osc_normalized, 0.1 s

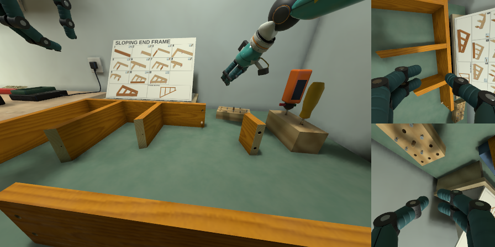R 732 -179 186, 66 26 -71, -54 82 -20, 13, tips 0 -15 146, 12 14 147, -12 15 146. L 522 275 294, 53 1 -85, 81 -29 50, 36, tips 0 27 145, 12 -26 147, -12 -26 147. Base. Head 0 25. Camera 199 0 235, 91 0 -42, 0 -100 0

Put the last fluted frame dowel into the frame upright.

[0.025, -0.035, 0.005, 0.092, 0.028, -0.127, 0.80, 0.000, 0.000, 0.000, 0.000, 0.000, 0.000, 0.000, 0.000, 0.000, 0.000, 0.000, 0.000, 0.000, 0.000, 0.000, 0.44, 0.000, 0.000, 0.000, 0.000, 0.000, 0.000, 0.000, 0.000, 0.000, 0.000, 0.000, 0.000, 0.000, 0.000]
